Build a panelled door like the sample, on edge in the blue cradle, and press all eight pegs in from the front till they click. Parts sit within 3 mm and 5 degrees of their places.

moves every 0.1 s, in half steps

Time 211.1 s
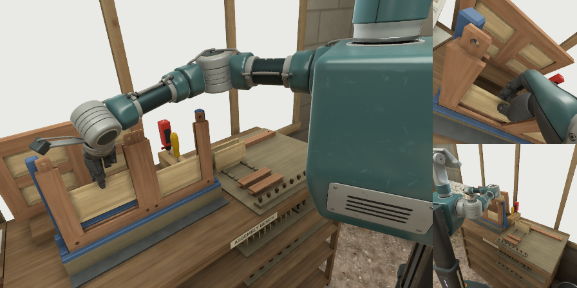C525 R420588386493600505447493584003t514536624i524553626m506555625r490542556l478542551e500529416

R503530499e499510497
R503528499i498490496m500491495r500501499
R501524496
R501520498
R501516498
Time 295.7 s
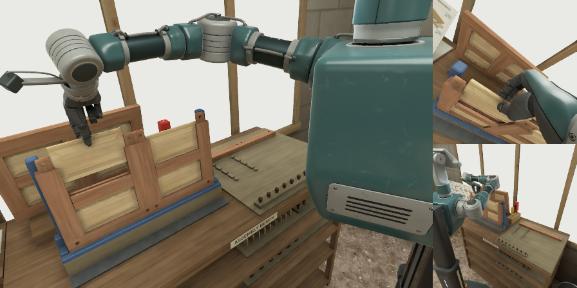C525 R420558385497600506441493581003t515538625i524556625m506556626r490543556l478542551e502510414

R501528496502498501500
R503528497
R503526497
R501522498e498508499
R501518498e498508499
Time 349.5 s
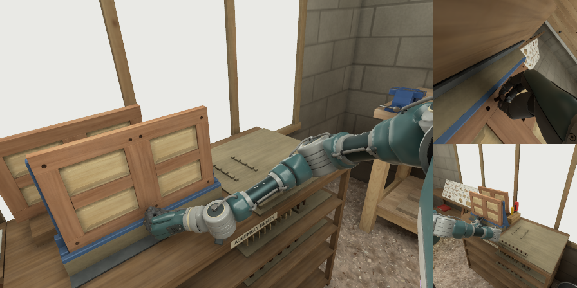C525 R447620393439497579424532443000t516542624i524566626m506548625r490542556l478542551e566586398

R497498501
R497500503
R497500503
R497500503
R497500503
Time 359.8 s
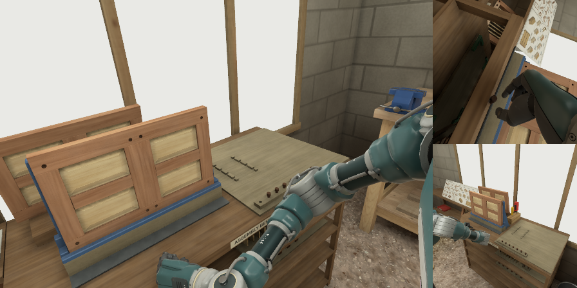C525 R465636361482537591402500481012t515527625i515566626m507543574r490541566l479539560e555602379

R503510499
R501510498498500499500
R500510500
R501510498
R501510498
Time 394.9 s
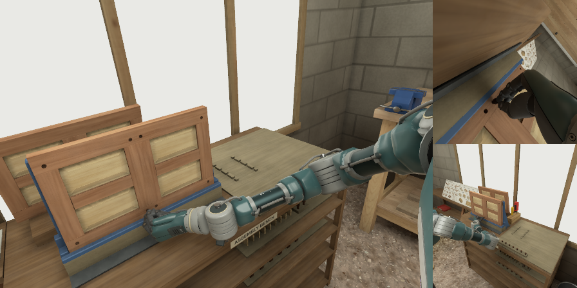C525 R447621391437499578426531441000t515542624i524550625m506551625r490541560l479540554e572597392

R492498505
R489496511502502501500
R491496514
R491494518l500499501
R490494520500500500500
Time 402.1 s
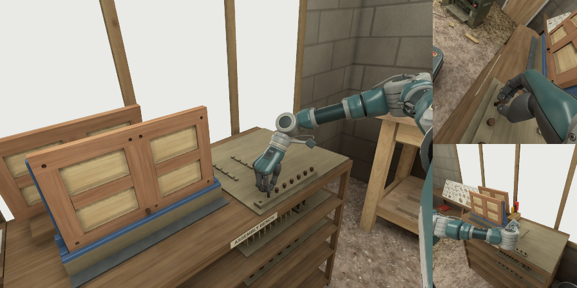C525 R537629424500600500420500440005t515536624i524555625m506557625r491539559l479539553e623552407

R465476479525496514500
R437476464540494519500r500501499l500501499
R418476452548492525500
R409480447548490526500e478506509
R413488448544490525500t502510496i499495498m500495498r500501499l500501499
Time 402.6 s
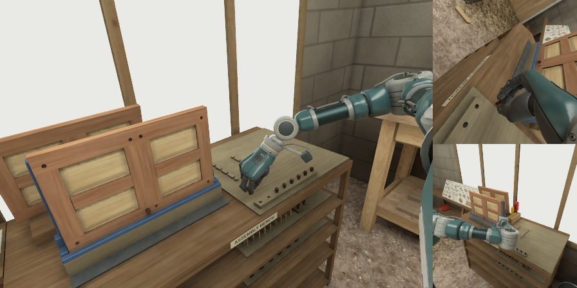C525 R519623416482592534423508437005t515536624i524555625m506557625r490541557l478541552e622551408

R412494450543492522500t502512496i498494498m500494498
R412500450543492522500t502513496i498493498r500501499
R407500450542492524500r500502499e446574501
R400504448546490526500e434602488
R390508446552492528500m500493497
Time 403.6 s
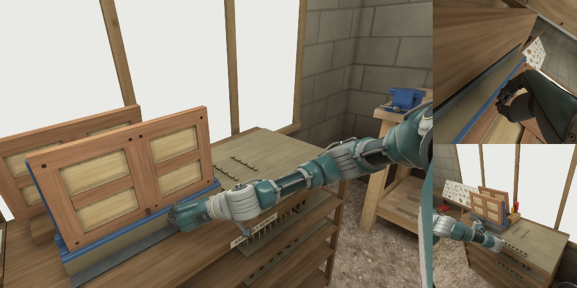C525 R465622395445523580424526440005t515536624i524555626m507557625r490543556l478542551e584594396

R442508485536494518500
R472504496520498510500
R492502499
R501498498502500501500
R501500498
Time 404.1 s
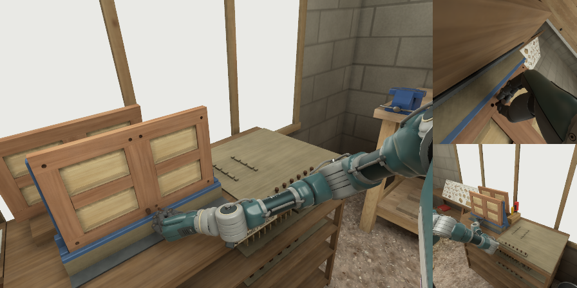C525 R455622392441500581423530444005t515536624i524555626m507557625r490543556l478542551e579601390

hold
hold
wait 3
R500498500
hold
R501498498
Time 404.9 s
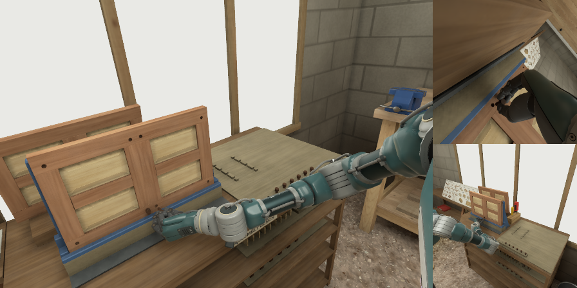C525 R455622393441500581423531444005t515536624i524555626m507557625r490543556l478542551e579601390

hold
R501500498
R497500503e495494507
R495500507
R495500509
R495502509
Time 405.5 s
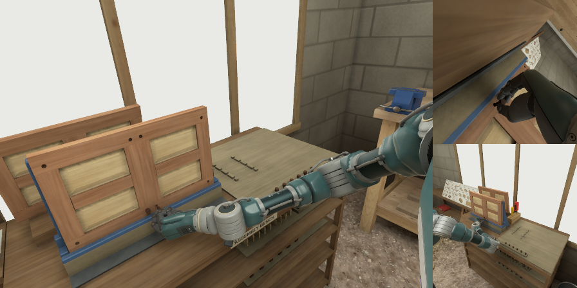C525 R454623394441500581423531444005t515536624i524555626m507557625r490543556l478542551e578600391

R495500507
R494498504
R495498502
R496498500
R496498499
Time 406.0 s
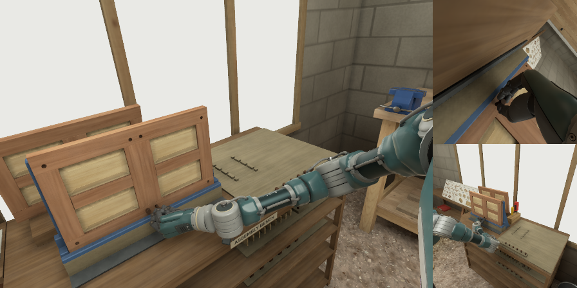C525 R452623396441500581423531444005t515536624i524555626m507557625r490543556l478542551e577600391

R496496499
hold
R498498499
R497500501
R497500503
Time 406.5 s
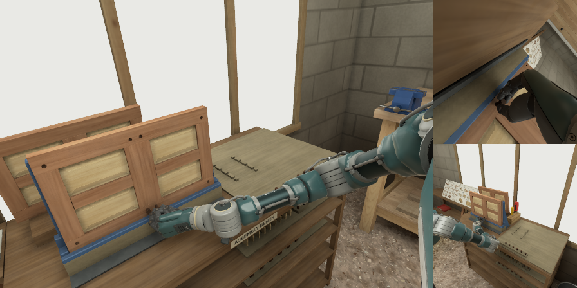C525 R451623397441500581423531444005t515536624i524555626m507557625r490543556l478542551e576599391

R499498504t501508497i499496498m499495497
R497498503
R497498503
R496498505
R495498507
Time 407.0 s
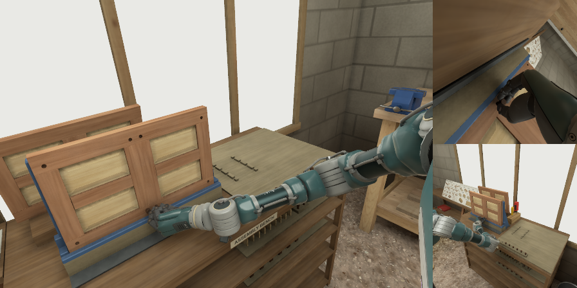C525 R451623398441500581423531444005t515536624i524555625m506557624r490543556l478542551e576599391

R495498507t501511497i499495499m500495498
R501500498t502513496i499494498m500494498
hold
R501498498
Rt501512496i499495498
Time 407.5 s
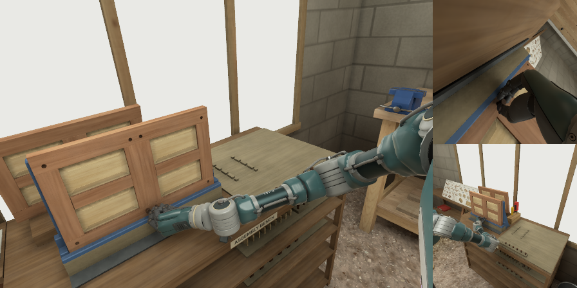C525 R451623398441500581423530444005t515536624i524555625m506557625r490543556l478542551e575599391

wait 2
R500498500
R497498501t502516494i498493497m499491496
R497498503t502517493i498492497
R497498503t502518494
R496498505
hold
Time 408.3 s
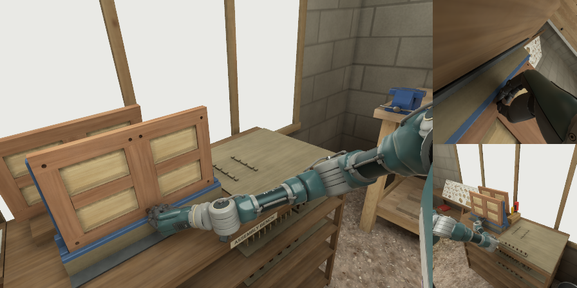C525 R450623398441500581423531444003t515537624i524555625m505556625r490543556l478542551e575599391

R495498507
R495498509
R495498509
Rt501513495i498494498m500494497
Rt500504499i499498500m500498499
Rt500499500i500501500m500501500
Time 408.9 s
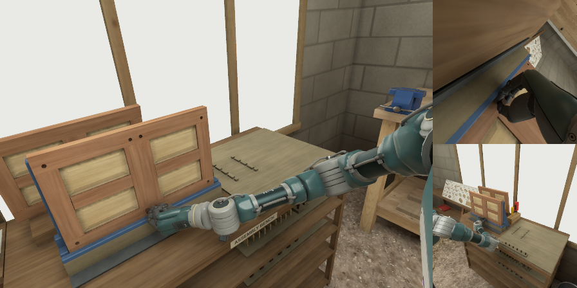C525 R450623398441500581423530444005t515536624i524555625m505557625r490543556l478542551e575599391

R499496504t500499500i500501500m500501500
R503494499t500499500i501503500m500502500
R512494485t500498500i501503500m500503500
R518494475t500496500i500505500m500504500
R515496476t500498500
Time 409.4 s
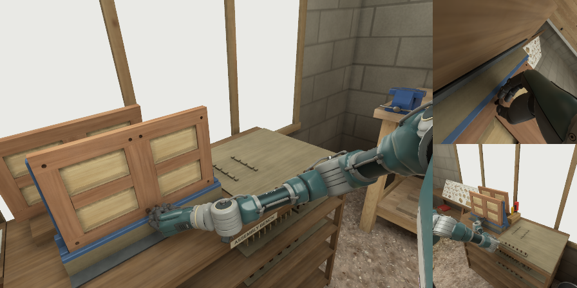C525 R452622396441500581423530444013t515532624i525559625m505561625r490543556l478542551e577599391

R509494488t500499500i500503500
R501494496t500499500i500503500m500501500r500499502l500499501
R501494498m501501500r500498506l501498505
Rr500498504l500498504
R501496496i499501500r500498506l500499503
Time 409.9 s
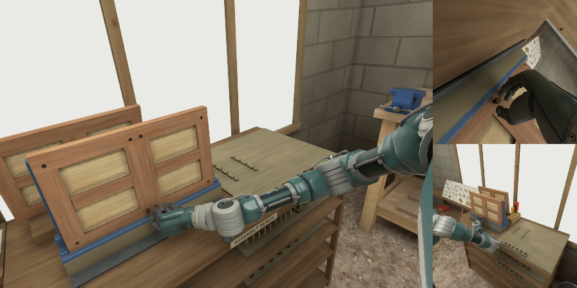C525 R453621395441500581423531444017t515531624i524563625m506563625r490541560l478540555e577599391

Rt500502500i499498500m500498500r500499506l500499505
Rt500504500i500496500m500496500
Ri500496500
Rt500504500i500496500m500496500
Rt500503500i500496500m500496500
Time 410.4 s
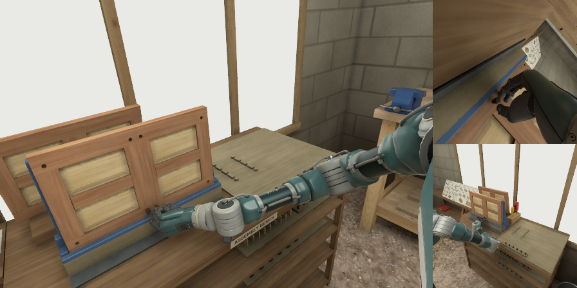C525 R453621395441500581423531444008t515535624i524558625m506558625r490540566l478539559e577599391

Rt500503500i500496500m500496500
Rt500504500i500495500m500496500
Ri500495500m500496500
Rt500504500i500495500m500496500
Rt500504500m500497500
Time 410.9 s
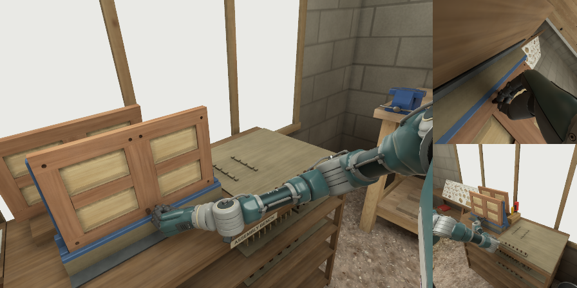C525 R453621395441500581423531444000t515540624i524552626m506552625r490540566l478539559e577599391

Rt500501500i499499500m500499500
Rt500508497i499495498m500496498r500500499l501501499
Rt501515494i498492497m499493496r500500497l501501497
Rt501515494i498492497m499493496
Rt500505498i499497499m500497499r500500497l501500497
Rt500502499i499499499m500499500r500500497l500500498
R497500503l500500498
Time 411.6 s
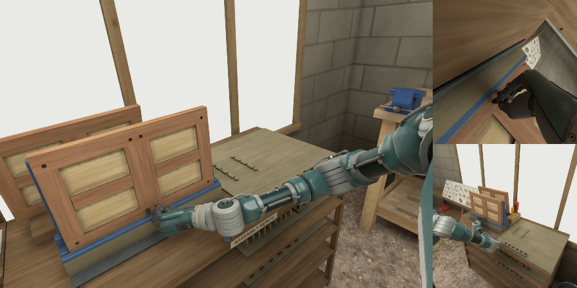C525 R453621395441500581423531444000t515542624i524550625m506550625r491540562l479540556e577599391

R493500508t501503499r499501498l500501498
R491498512l500501499
R492496516i500498500
R491496518l500500501
R490496522
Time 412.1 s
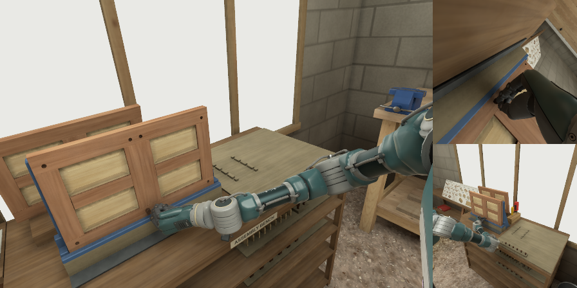C525 R452621397441500580423530443000t515541624i523548625m506550625r490541560l478541554e576598391

R489496524
R490496520
R493494519t501504499i500501500
R494494517
R501496503t500504499
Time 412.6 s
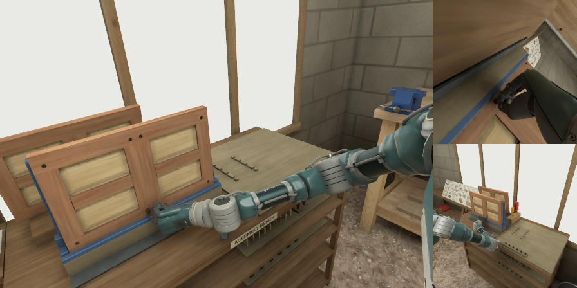C525 R451621398440501580424530443000t515541624i523548625m506550625r490541560l478540555e576598392

R509498488
R509498486
hold
hold
hold
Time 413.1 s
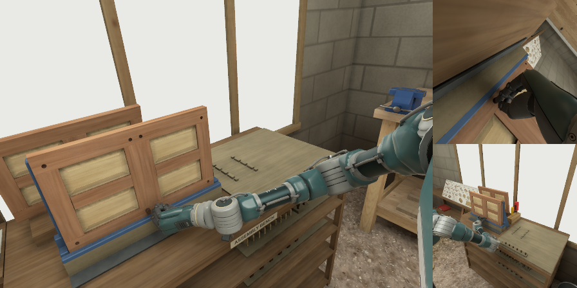C525 R452621397441500581423531444000t515542624i524550625m506550625r490541560l478540555e577599391

hold
hold
R500500496
hold
hold
hold
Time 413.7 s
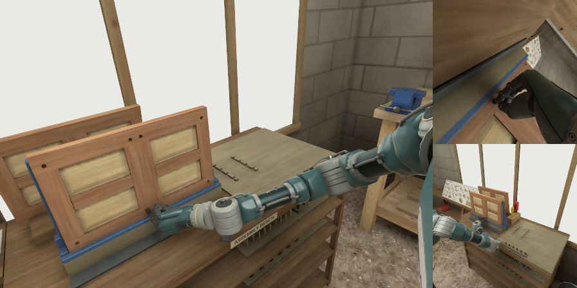C525 R452621397441500581423531444000t515542624i524550625m506550625r490541560l478540555e577599391

R515496499493502497500t500502499i500499500m500500499
R535490503483504494500t500496500i501505500m500506500r500500502l500500502
R562482510468510488500t500489501i501512501m500512501r500501503
R587480520455514483500t500487501i499510500m500513501r500500504
R607480529448516480500i499510500r500500502l500500502
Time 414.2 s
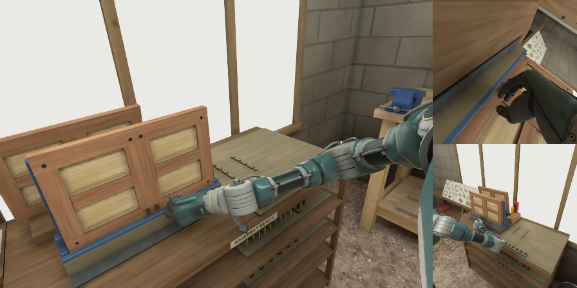C525 R467619400449527581421523443015t515531625i524560626m506562625r490541564l478540557e585592398

R619480536444516479500t500496500r500500502
R622482544443516476500r500500501
R623486548444516477500r500499501
R622492552446518480500r500499501l501499501
R621498554446518480500
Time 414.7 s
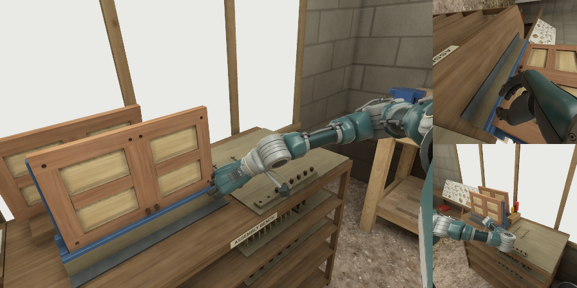C525 R500618411469572562416510446021t515529625i524564625m506565625r490540566l478540559e611567408

R615500553448516480500
R606502553451516482500
R599508550453516482500
R595514548453516482500l500500501
R593518548451514482500
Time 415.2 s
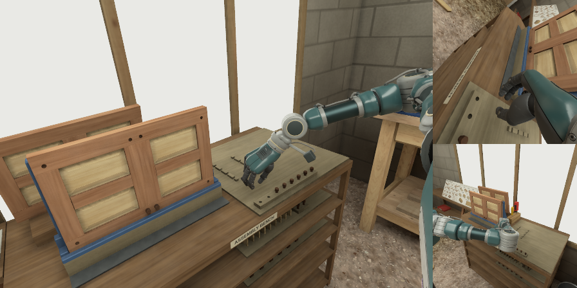C525 R528621423489595528411502455021t515529625i524565625m506565625r490540566l478539559e628549405

R592524545449514481500
R582526539453514482500
R557520525464512487500
R534512513478508492500
R514506503489502496500
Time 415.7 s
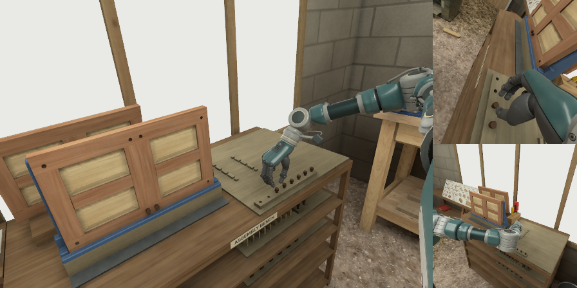C525 R545627430501600496407499464021t515529625i524564625m506565625r490540566l478539560e630547404

hold
hold
R501498498
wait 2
R501498498
R502498501
hold
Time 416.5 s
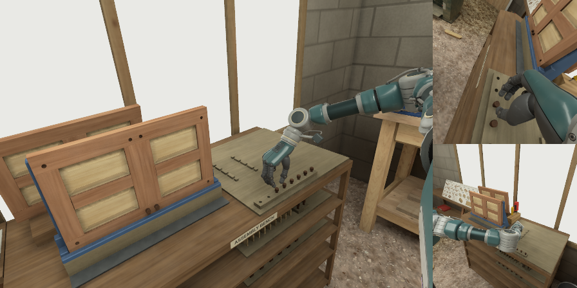C525 R545627430501600495407500463021t515529625i524565625m506565625r490540566l478539560e629548405

hold
hold
R500504496
R500512494
R500520494501500498500
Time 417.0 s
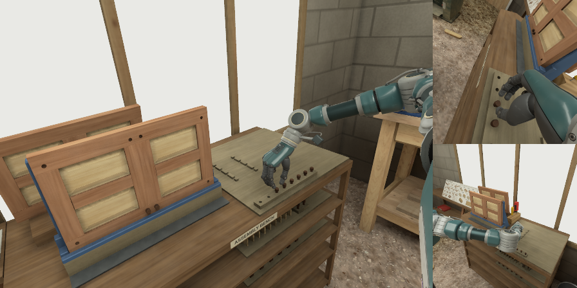C525 R545629430501600495407500463021t515529625i524565625m506565625r490540566l478539560e629548405

R500524496
R500522496
R500514496t500504500i500497500m500497500
Rt500506500i500495500m500495500
R501500498i500495500m500495500
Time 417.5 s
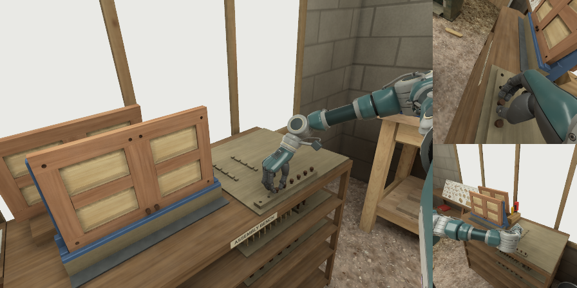C525 R545633430502600495407500463015t515532625i524562625m506562625r490540566l478539560e628550405

Rt500505500i500495500m500495500
Rt500505500i500495500m500495500
Rt500505500i500494500m500495500
Rt500502499i500498499m500499499
Rt501507497i499497498m500498498r500500499l501500499
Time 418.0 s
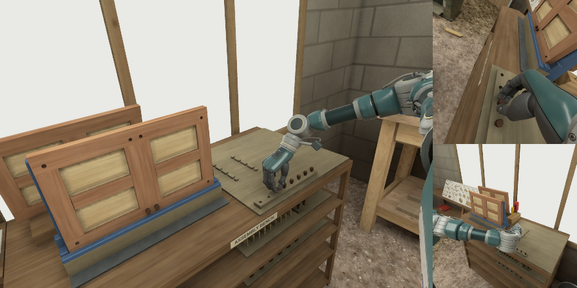C525 R545633430502600495407500463007t514535625i524557626m506557625r490540566l478539560e628550405

Rt502513495i498495497m500496497r500500497l501500497
Rt502516494i498493497m500494497
Rt502514495i498492497r500500497l501500497
Rr500500497l501500498
Rt502513496l501500498
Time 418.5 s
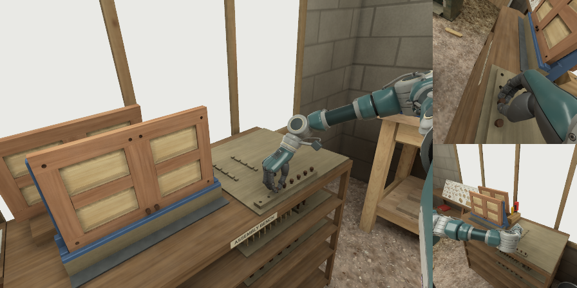C525 R545633430502600495407500463005t515537624i523558625m506556625r490540562l479540556e628551405

R500492496r500500497l500500498
R500486496
R501474498r500501497l500500498
R499466497502500501500
R490468492511496504500r500501498l500501498
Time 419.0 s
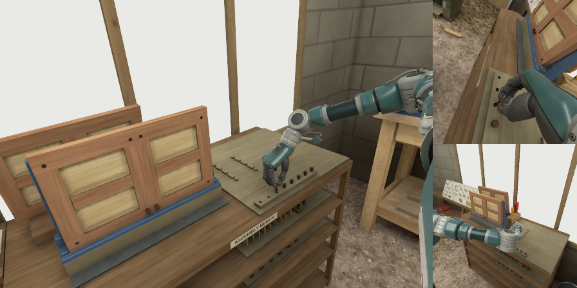C525 R544628430502600497407500463005t515537624i523558625m506556625r490541558l479540553e629548405

R479474488524492509500
R464476482539488515500
R451476477551486519500r500501499l500501499
R444482473554484520500
R440488471554484520500
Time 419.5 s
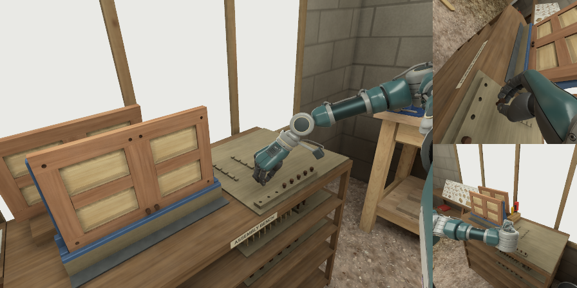C525 R532622427486592535412504453005t515537624i523558625m506556625r490542557l478541551e632545403

R441494474549484518500r499501499
R447496476543486516500
R450500479541488515500
R450504479541488515500
R448506480541486515500
